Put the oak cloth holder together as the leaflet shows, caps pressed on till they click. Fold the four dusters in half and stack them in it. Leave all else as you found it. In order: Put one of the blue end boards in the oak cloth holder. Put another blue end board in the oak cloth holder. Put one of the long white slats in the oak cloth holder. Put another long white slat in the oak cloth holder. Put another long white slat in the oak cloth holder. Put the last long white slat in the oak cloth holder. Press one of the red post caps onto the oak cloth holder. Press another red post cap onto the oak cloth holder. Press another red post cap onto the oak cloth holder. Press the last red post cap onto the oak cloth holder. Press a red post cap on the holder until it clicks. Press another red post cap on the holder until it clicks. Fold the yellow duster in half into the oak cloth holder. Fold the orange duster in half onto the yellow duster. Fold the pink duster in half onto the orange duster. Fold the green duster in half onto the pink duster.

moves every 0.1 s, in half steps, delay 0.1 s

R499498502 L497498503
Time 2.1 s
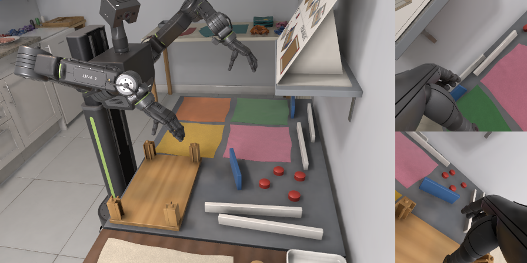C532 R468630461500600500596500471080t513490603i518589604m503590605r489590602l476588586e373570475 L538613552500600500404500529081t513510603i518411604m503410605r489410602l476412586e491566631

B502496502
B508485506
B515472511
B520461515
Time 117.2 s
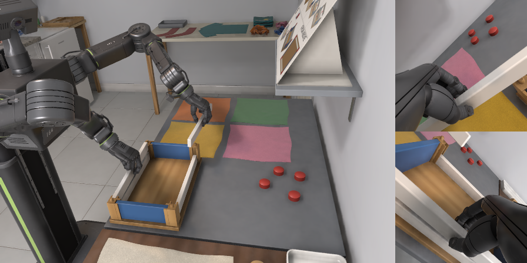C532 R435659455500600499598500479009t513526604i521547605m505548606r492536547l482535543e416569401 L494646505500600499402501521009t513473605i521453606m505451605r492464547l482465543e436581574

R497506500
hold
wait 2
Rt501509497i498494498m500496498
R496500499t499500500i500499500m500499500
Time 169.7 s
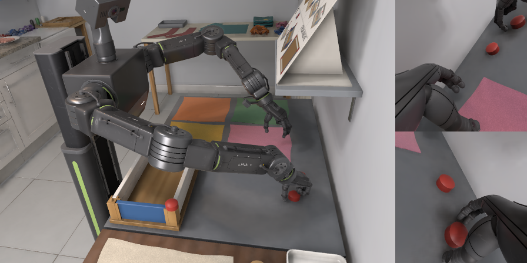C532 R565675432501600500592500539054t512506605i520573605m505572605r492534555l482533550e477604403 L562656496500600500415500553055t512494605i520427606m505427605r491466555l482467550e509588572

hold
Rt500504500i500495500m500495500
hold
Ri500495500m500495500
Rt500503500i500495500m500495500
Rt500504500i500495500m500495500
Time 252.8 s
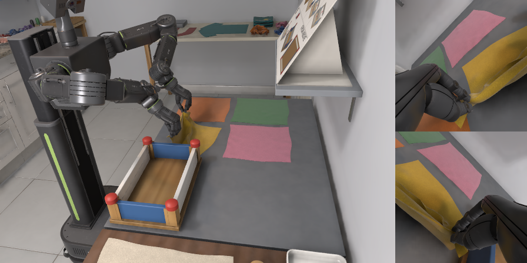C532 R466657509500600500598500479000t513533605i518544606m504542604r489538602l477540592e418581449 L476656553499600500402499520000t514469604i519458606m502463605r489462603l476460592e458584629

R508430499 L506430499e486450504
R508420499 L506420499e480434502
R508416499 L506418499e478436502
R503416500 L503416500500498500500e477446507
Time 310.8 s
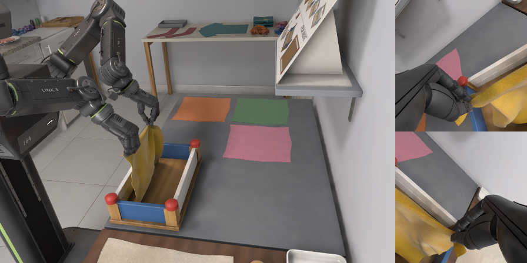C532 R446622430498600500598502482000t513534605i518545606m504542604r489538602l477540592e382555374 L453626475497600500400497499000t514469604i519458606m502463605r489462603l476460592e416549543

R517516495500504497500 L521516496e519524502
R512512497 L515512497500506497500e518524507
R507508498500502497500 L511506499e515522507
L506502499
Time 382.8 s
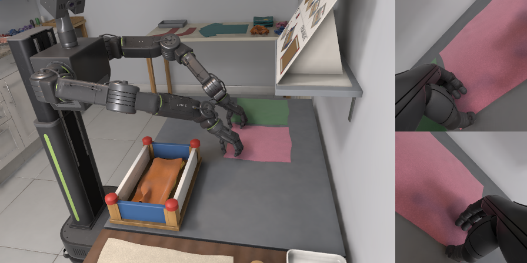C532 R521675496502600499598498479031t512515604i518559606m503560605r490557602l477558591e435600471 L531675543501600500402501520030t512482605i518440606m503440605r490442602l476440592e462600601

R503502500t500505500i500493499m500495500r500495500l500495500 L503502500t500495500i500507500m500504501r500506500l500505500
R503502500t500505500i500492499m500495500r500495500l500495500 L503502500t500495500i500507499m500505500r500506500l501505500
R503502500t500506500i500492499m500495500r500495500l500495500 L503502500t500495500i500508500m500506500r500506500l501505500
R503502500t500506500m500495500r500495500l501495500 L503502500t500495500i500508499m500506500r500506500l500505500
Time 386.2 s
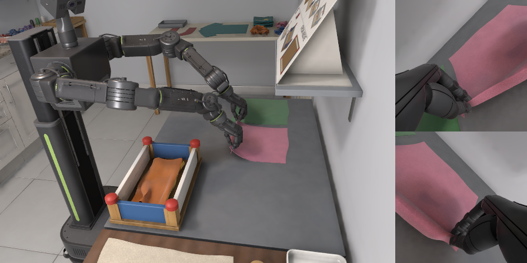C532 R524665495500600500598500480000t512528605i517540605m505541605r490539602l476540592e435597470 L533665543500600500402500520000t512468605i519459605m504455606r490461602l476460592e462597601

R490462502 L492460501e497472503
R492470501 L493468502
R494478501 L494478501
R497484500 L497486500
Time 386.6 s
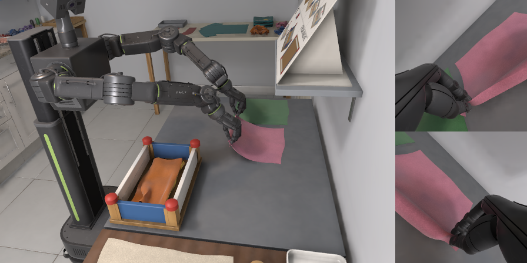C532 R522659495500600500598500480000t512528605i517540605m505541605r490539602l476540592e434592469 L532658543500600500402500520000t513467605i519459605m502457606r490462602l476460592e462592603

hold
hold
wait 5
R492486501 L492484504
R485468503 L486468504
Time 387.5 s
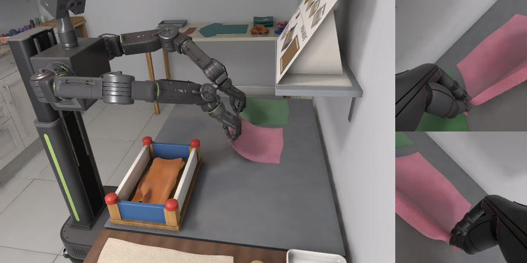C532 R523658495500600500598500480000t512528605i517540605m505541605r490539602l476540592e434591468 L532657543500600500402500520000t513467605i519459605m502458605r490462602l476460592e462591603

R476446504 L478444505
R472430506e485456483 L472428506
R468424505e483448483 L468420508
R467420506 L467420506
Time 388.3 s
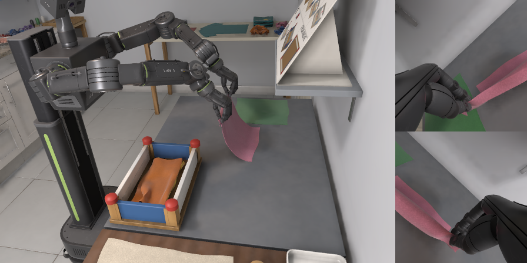C532 R514636497501600500598499480000t512529605i517540605m505541605r490539602l476540592e427577461 L524635545500600500402500520000t513467605i519459605m502458605r490462602l476460592e459577613

R446434510500498503500 L447428511e480458528
R442436512500496503500 L442432512500502500500e479462529
R439440512 L439438512e477464532
R435444514500494500500 L435442514
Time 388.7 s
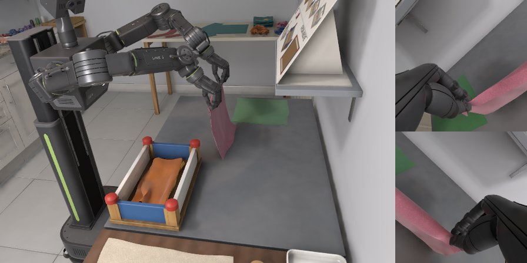C532 R505624499500600500598500481000t512529605i517540605m505541605r490539602l476540592e421569457 L515622547501600499402501520000t513467605i519459605m502458605r490462602l476460592e455569619

R430450513500494500500 L430446513502502501500
R428452514499494502500e462470477 L428450514500504503500
R428454514500494503500e462470480 L426454515
R428456514e461474481 L426456515
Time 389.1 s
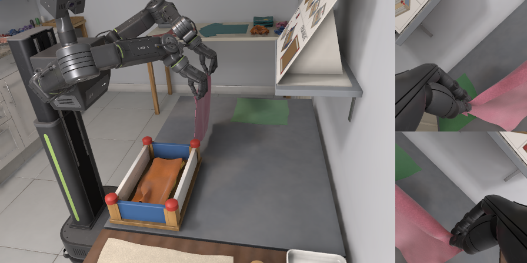C532 R494616501501600500599499483000t512529605i517540605m505541605r490539602l476540592e414564452 L504614549501600499402501521000t513467605i519459605m502458605r490462602l476460592e451563626

R426458515500494503500e461478481 L425456517502502501500e463458524
R425458514 L426456515502504501500e458454523
R425456514500494500500e460472486 L425454514e457452522
R426458515e455464492 L426456515e454454519
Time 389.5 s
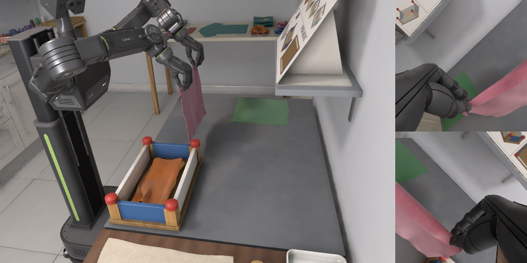C532 R480607504500600500599500487000t512529605i517540605m505541605r490539602l476540592e407559449 L490605552501600499403501524000t513467605i519459605m502458605r490462602l476460592e444556631

R433462513500496500500e457466496 L432460515502502501500e457460519
R442468512500496503500e464474497 L440466514e459466516
R457474509e473482499 L456474511e467472509
R469482506e482484501 L469482506e473478504
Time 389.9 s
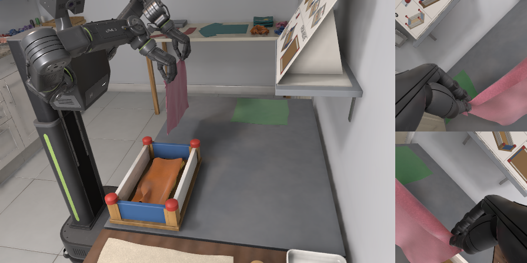C532 R469601506501600500599499489000t512529605i517540605m505541605r490539602l476540592e399553448 L479598554501600500403501525000t513467605i519459605m502458605r490462602l476460592e436549635

R482490503e489490501 L482490503e485486503
Re494494501 Le493494502
R497498500
L499498502500502500500
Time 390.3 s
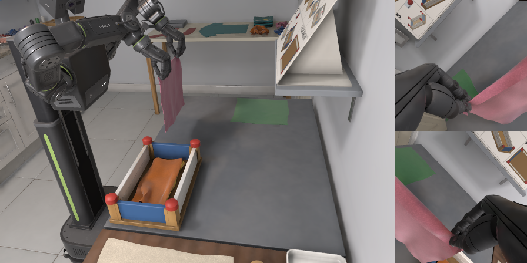C532 R464598507500600500599500490000t512529605i517540605m505541605r490539602l476540592e396551448 L474595555500600500403500525000t512467605i519459605m502458605r490462602l476460592e433546636

hold
hold
hold
hold
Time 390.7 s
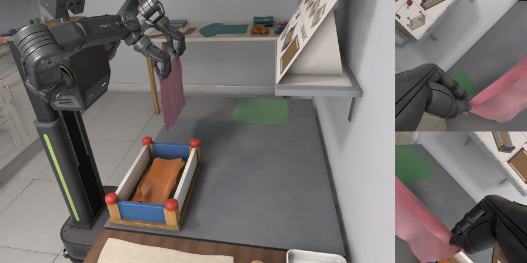C532 R464598507500600500599500490000t512529605i517540605m505541605r490539602l476540592e396551448 L474595555500600500403500526000t512467605i519459605m502458605r490462602l476460592e433546636

Ri498483491
hold
hold
hold
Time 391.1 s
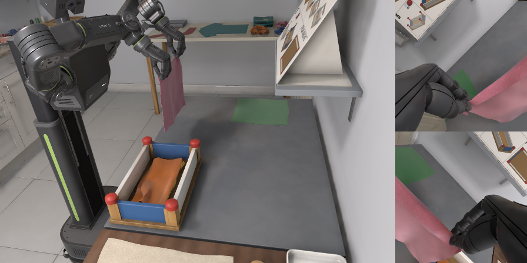C532 R464598507500600500599500490000t513529605i518540605m505541605r490539602l476540592e396551448 L474595555500600500403500526000t512467605i519459605m502458605r490462602l476460592e433546636

hold
hold
hold
hold
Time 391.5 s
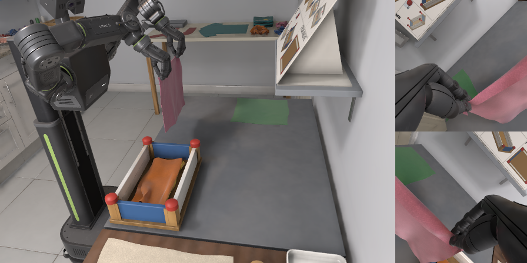C532 R464598507500600500599500490000t513529605i518540605m505541605r490539602l476540592e396551448 L474595555500600500403500526000t512467605i519459605m502458605r490462602l476460592e433546636

hold
hold
hold
hold
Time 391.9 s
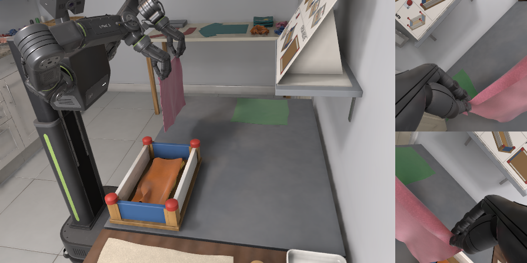C532 R464598507500600500599500490000t513529605i518540605m505541605r490539602l476540592e396551448 L474595555500600500403500526000t512467605i519459605m502458605r490462602l476460592e433546636

hold
hold
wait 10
B500499500
B499493500
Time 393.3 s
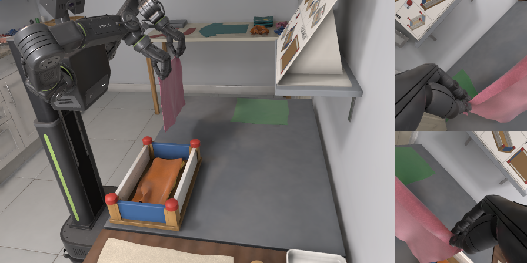C532 R464598507500600500599500490000t513529605i518540605m505541605r490539602l476540592e396551448 L474595555500600500403500526000t512467605i519459605m502458605r490462602l476460592e433546636

B498483499
B497471499
B495461499
B494453498
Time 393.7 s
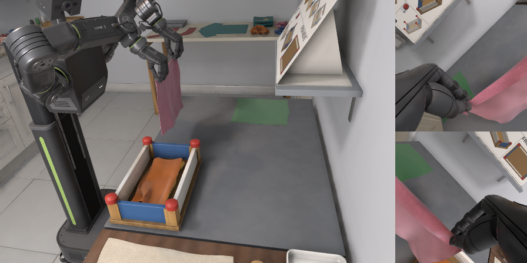C532 R462598502500600500599500490000t513529605i518540605m505541605r490539602l476540592e393551441 L472595550500600499403500526000t512467605i519459605m502458605r490462602l476460592e431546629

B494447498
B493441498
B493438498
B493436498
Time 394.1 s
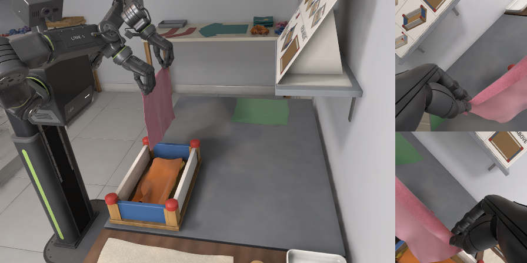C532 R453598475500600500599500489000t513529605i518540605m505541605r490539602l476540592e385551419 L463595523500600500404500526000t512467605i519459605m502458605r490462602l476460592e423546606

B493437498
B492439498
B493444498
B494450498
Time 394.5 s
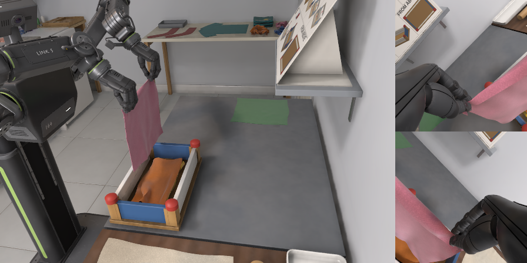C532 R443598447500600500599500489000t513529605i518540605m505541605r490539602l476540592e375551392 L454595495500600500404500527000t512467605i519459605m502458605r490462602l476460592e415546580

B495458498
B496467499
B498477499
B499487500
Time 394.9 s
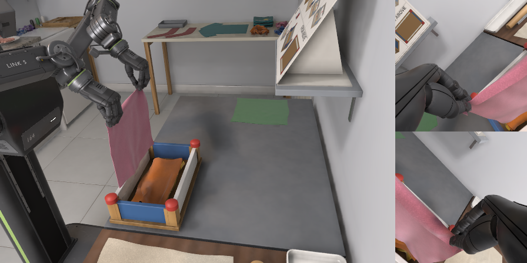C532 R437598430500600501599500488000t513529605i518540605m505541605r490539602l476540592e369551374 L448595478500600500404500527000t512467605i519459605m502458605r490462602l476460592e409546561

hold
hold
hold
hold
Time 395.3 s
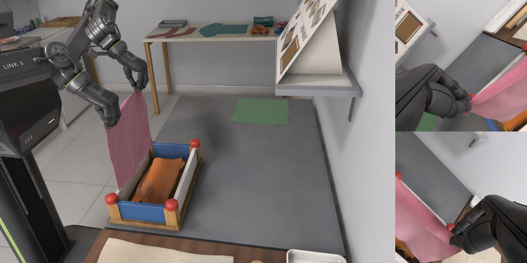C532 R437598429500600500599500488000t513529605i518540605m505541605r490539602l476540592e368550371 L447595477500600500404500527000t512467605i519459605m502458605r490462602l476460592e408546558

hold
hold
hold
hold
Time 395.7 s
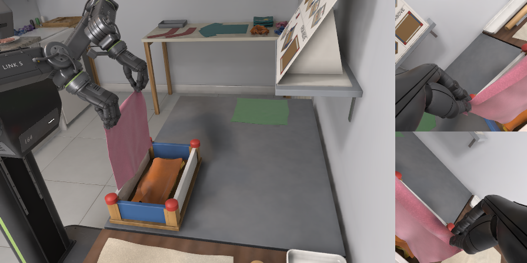C532 R437598429500600500599500488000t513529605i518540605m505541605r490539602l476540592e367551371 L447595477500600500404500527000t512467605i519459605m502458605r490462602l476460592e408546558

hold
hold
hold
hold
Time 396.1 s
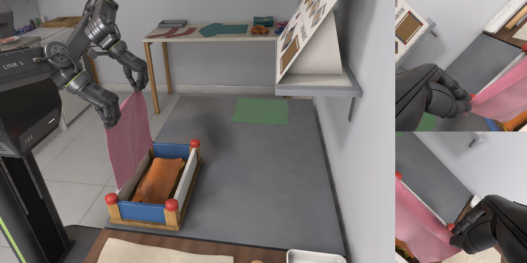C532 R437598429500600500599500488000t513529605i518540605m505541605r490539602l476540592e367551371 L447595477500600500404500527000t512467605i519459605m502458605r490462602l476460592e408546558

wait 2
R499502504500498500500 L497502503500498500500
R499506507500494500500 L497506507500496500500
R500512513500490500500 L497512513500494500500
R500516516500488500500 L497516516500492500500
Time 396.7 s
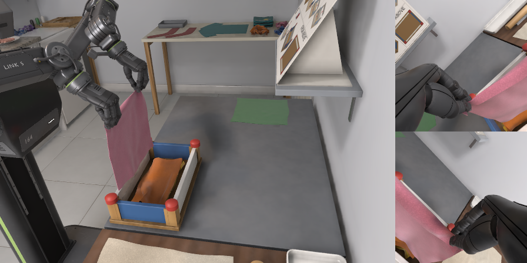C532 R437598430500600500599500489000t513529605i518540605m505541605r490539602l476540592e368551371 L447596477500600500404500526000t512467605i519459605m502458605r490462602l476460592e408546558

R502520514 L497520516500492500500
R500526510498494499500 L497524513
R498530506 L497528507
R497530503 L496530505
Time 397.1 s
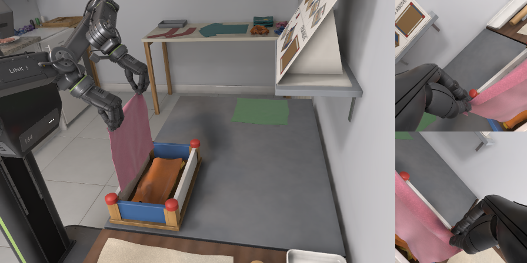C532 R437602432500600500600500495000t513529605i518540605m505541605r490539602l476540592e370552371 L447600480500600500403500522000t512467605i519459605m502458605r490462602l476460592e408547560

R499530502 L496530502
R499530502 L496530502
R497528503 L497528503
R499524502 L497524503
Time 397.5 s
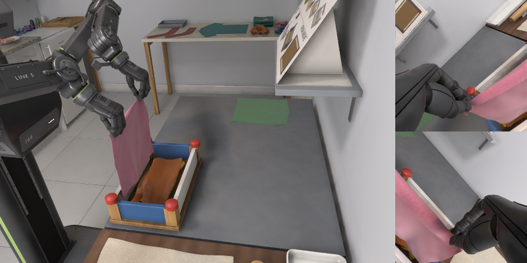C532 R438608432500600500600500496000t513529605i518540605m505541605r490539602l476540592e372554371 L447605480500600500402500522000t512467605i519459605m502458605r490462602l476460592e410549560

R497518500 L497518503
R497512500 L496512502
Re500496503 Le500496497
hold
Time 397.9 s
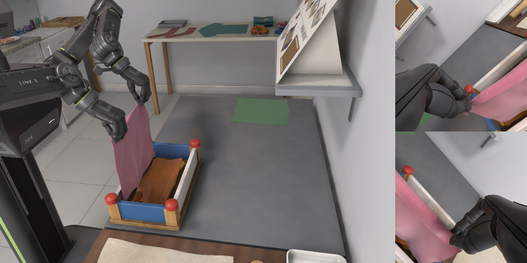C532 R438612433500600500600500496000t513529605i518540605m505541605r490539602l476540592e373555371 L447609481500600500402500522000t512467605i519459605m502458605r490462602l476460592e411550560

R497498500500502500500
hold
hold
hold
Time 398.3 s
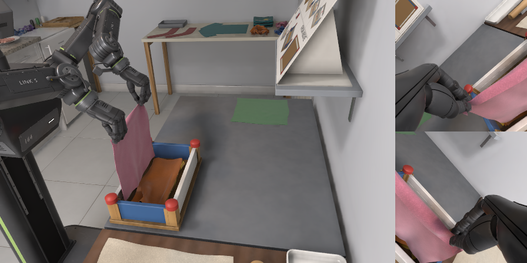C532 R437612433500600500600500495000t513529605i518540605m505541605r490539602l476540592e373554371 L447609481500600500402500522000t512467605i519459605m502458605r490462602l476460592e410549560

hold
hold
hold
hold
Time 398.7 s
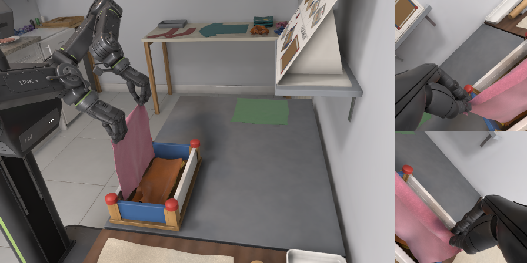C532 R438612433500600500600500495000t513529605i518540605m505541605r490539602l476540592e373554371 L447609481500600500402500522000t512467605i519459605m502458605r490462602l476460592e410549560

hold
R498504499 L500504500
R498508499 L500508500
R500514500 L500514500500498500500
R501516498501500498500 L500516500500496500500
